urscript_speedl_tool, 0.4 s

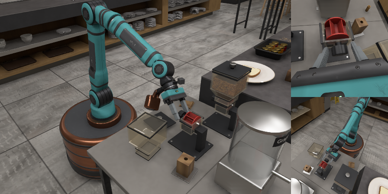R 141 618 796, 34 68 -65, -71 -27 -66, 64. Camera 752, -2 54 84, 100 3 0

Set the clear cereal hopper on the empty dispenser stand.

speedl(in_tool([0.004, 0.005, -0.099, 0.00, -0.04, 0.06]), a=5)
rq_move(106)
